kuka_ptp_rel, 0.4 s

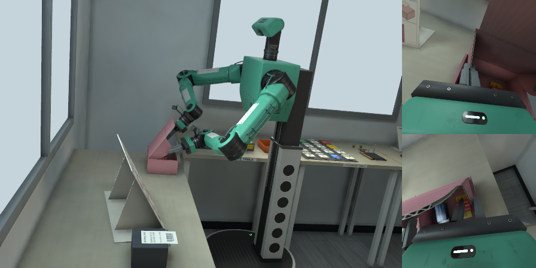R joints 75 31 -111 119 -156 81 -65, 539 -96 138, 64 -3 -77, -16 -98 -10, 22. L joints 46 30 -96 113 -26 -91 107, 541 91 121, 93 9 -35, 13 -99 11, 3. Torso joints 758. Base. Camera 810 1965 737, -21 -94 -26, -98 18 12

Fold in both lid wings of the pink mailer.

R: PTP_REL {A1 1.11, A2 4.83, A3 2.71, A4 8.26, A5 1.91, A6 2.72, A7 3.76}
R: GRIP(30.8)
L: PTP_REL {A1 0.00, A2 -0.05, A3 0.00, A4 0.00, A5 -0.01, A6 -0.06, A7 -0.04}
L: GRIP(5.4)
